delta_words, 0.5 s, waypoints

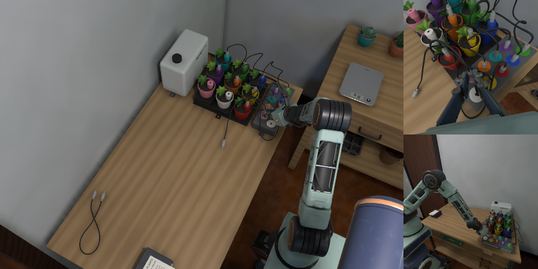R 295 1417 919, -34 77 54, 83 -3 56, 12. Base. Camera 1511, 0 87 50, 100 0 0

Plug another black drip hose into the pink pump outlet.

R right 1 down 20 near 1 tipleft 1 close 12 B500500500
